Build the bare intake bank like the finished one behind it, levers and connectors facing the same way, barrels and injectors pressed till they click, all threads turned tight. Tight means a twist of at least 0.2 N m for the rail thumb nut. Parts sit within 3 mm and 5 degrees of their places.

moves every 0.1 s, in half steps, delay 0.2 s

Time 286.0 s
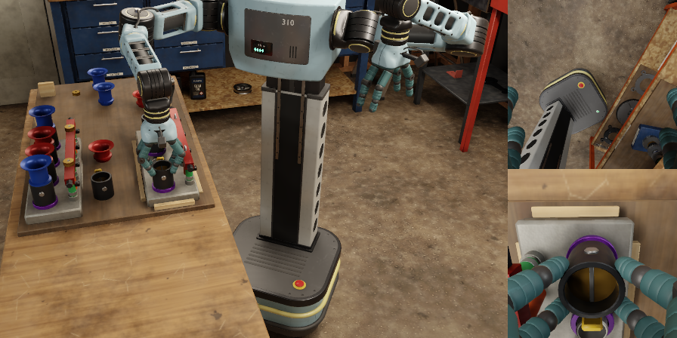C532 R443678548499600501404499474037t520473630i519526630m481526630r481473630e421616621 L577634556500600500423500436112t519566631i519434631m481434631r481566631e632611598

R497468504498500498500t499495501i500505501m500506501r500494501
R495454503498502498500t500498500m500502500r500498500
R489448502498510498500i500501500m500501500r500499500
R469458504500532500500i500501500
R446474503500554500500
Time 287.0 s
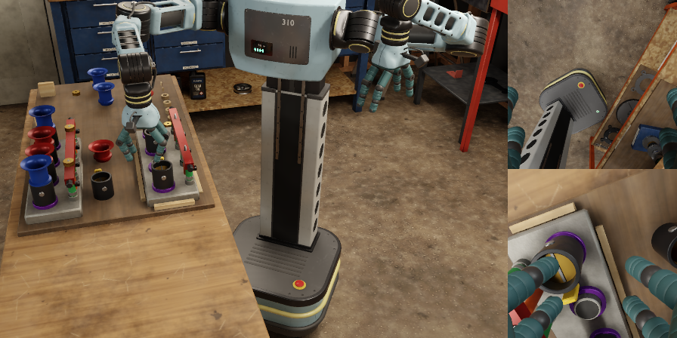C532 R428670548500600500404500529051t519467631i519534631m481534631r481467631e418613624 L577634556500600500423500436112t519566631i519434631m481434631r481566631e632611598

R405528505500598502500
R416528503500586502500
R428528503500572502500
R448526503500552502500
R467520503500534502500
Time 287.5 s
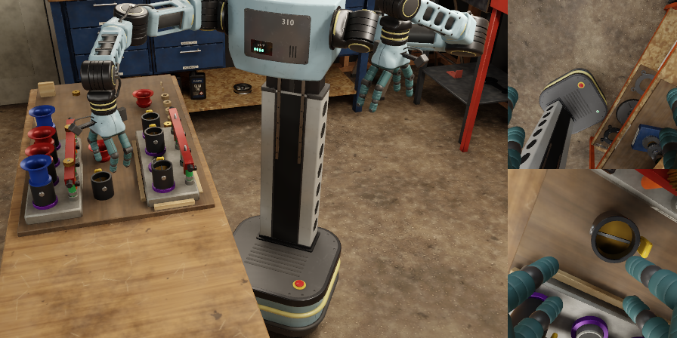C532 R408675548500600500443500582051t519467631i519534631m481534631r481467631e417616624 L577634556500600500423500436112t519566631i519434631m481434631r481566631e633611598

R485514505500518502500
hold
R499500504
hold
R500498502
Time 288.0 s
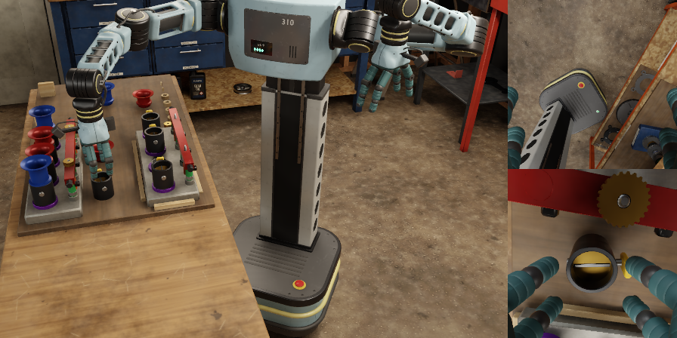C532 R404678548500600500457500590051t519467631i519534631m481534631r481467631e417617624 L577634556500600500423500436112t519566631i519434631m481434631r481566631e633611598

hold
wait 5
R504500503
hold
hold
R499498504
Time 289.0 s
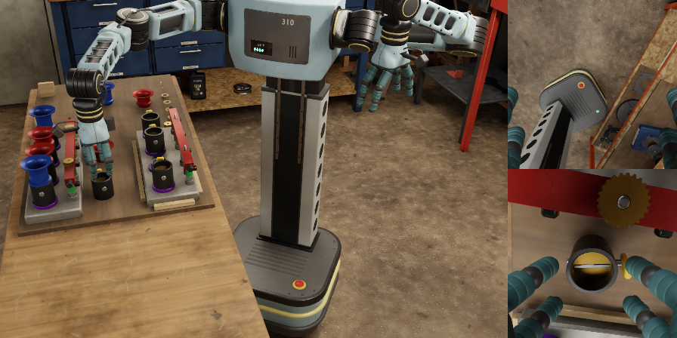C532 R404678548499600500457500590051t519467631i519534631m481534631r481467631e418617624 L577634556500600500423500436112t519566631i519434631m481434631r481566631e633611598

R499498504
hold
R499506504
R499520504
R499534504
R502544502
R502542502t500511501i500488500m500488500r500511500
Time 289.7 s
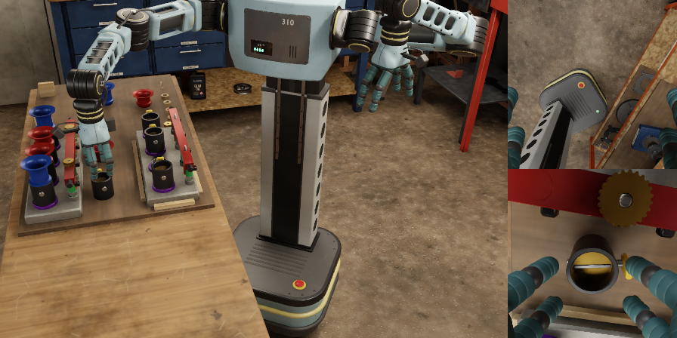C532 R404680548499600500457500590051t519467631i519534631m481534631r481467631e418618624 L577634556500600500423500436112t519566631i519434631m481434631r481566631e633611598

R502532502t500509499i500485498m500485498r500515498
R501520504t500503500i500496500m500496500r500504500
R501510504498498500500t500503500i500498500m500498500r500502500
R499508504t500517495i500477492m500477492r500524492
R500506502t500530488i500458478m500458479r500543478
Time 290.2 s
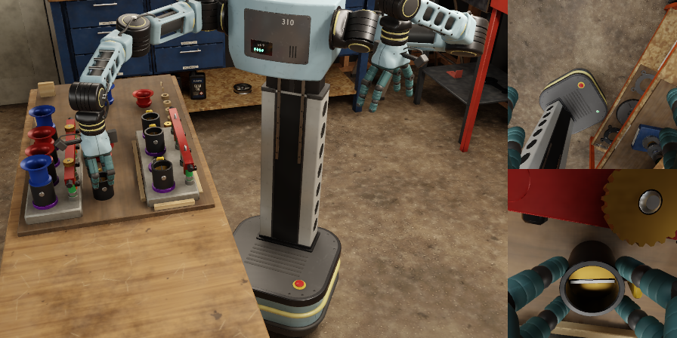C532 R404687548499600500457500590038t519473631i519527631m481527631r481473631e418621623 L577634557500600500423500436112t519566631i519434631m481434631r481566631e633611598

Rt499529487i500457476m500458477r500542477
Rt499528487i500457475m500458475r500542475
R505496507500502500500t499529486i500456473m500457473r500543473
R514490513m500457474
R532476525500506500500t499528487i500458475m500459475r500542475
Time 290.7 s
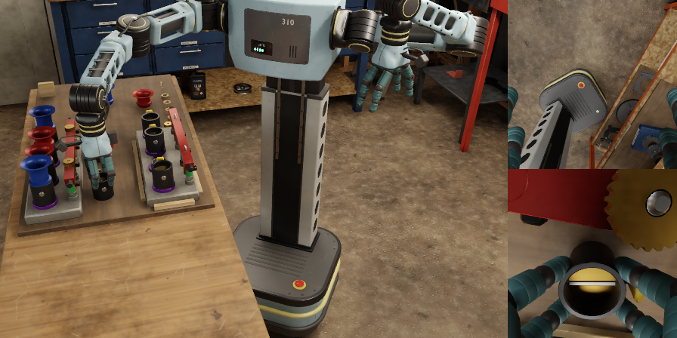C532 R404688548500600500456500590030t520477630i519523630m481523630r481477630e418622623 L577634556500600500423500436112t519566631i519434631m481434631r481566631e633611598

R555458540500510500500t498524490i500462480m500463480r500538480
R577444553500512498500t498526489i500459477m500460477r500540477
R591434562500514498500
R599432566500516498500t499526489m500460478r500540478
R599434566500516498500i500460478
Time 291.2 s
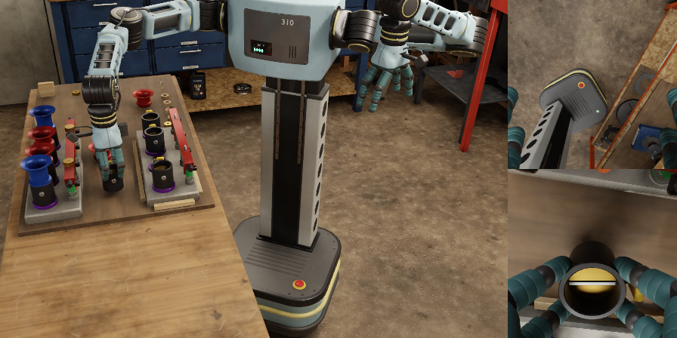C532 R416680556500600500462500593030t519477630i519523630m481523630r481477630e410615632 L577634557500600500423500436112t519566631i519434631m481434631r481566631e633611598

R591442562500516498500e486464530
R579452553502514498500
R562466544502512498500
R542480531
R526492520
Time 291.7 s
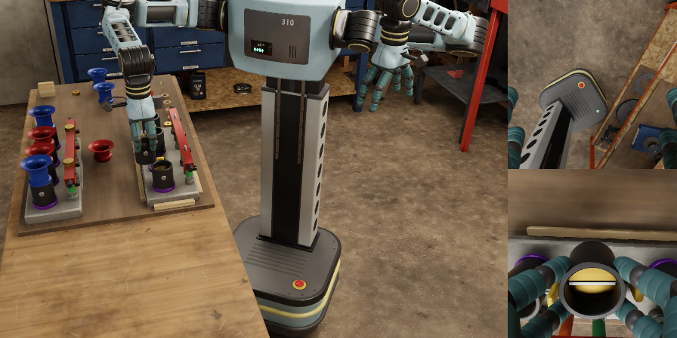C532 R433670567500600499472501596030t520477630i519523630m481523630r481477630e406608639 L577634556500600500423500436112t519566631i519434631m481434631r481566631e632611598

hold
R505498505t499525489m500461478r500539478
hold
hold
hold
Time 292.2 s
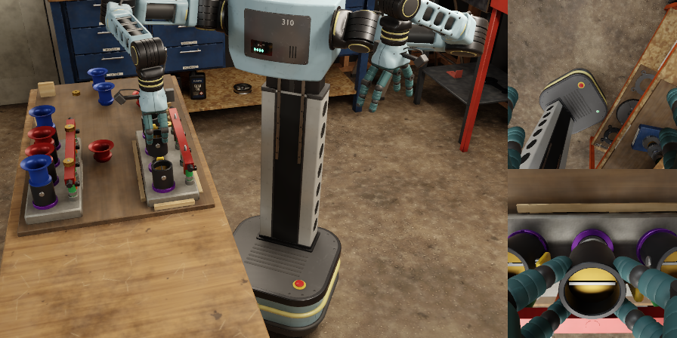C532 R438668570500600500474500597030t520477630i519523630m481523630r481477630e406608640 L577634556500600500423500436112t519566631i519434631m481434631r481566631e632611598

R500510502
R500524502502498500500
R499534504
R499538504
R499532504
R500526502
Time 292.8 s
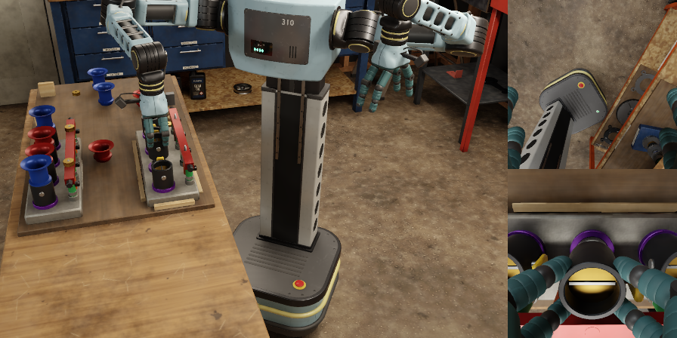C532 R438673570500600501473499596030t520477630i519523630m481523630r481477630e406610639 L577634556500600500423500436112t519566631i519434631m481434631r481566631e632611598

R500518502
R500516502
R500516502
R500518502
R500520502
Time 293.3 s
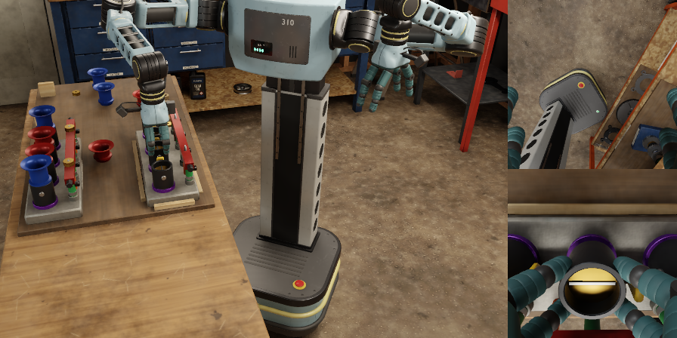C532 R438677570500600501473499596030t520478629i519523630m481523630r481477630e406611638 L577634557500600500423500436112t519566631i519434631m481434631r481566631e632611598

R500522502i501460477m501460478r501540478
R500520502
hold
R500510502t499526488i500459477
R500506502
